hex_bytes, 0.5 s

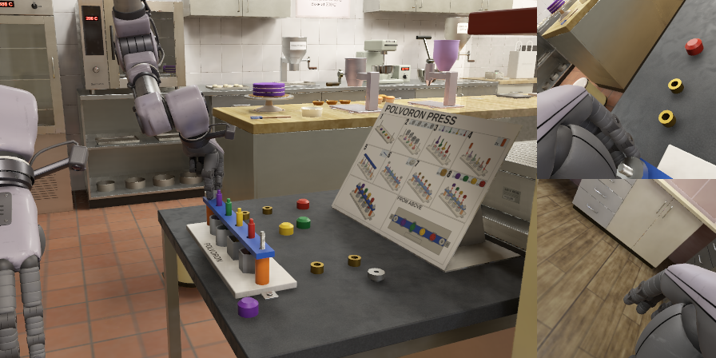R -245 273 466, 0 100 0, 36 0 -93, 96, tips 15 -12 123, 26 105 124, 5 106 125, -16 106 122, -40 102 103. L -122 309 1080, 0 100 0, -16 0 -99, 19, tips 16 -24 124, 21 -58 125, 5 -58 125, -12 -41 58, -27 -38 54. Base. Camera 397, 0 25 97, 100 0 0

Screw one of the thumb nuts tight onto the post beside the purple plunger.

8008008008008008000008008008008008008008008008008008008008008008008058057FE806801D08F3B8008008008008008008008008007FE7F57EC7FC7F17E7800800800
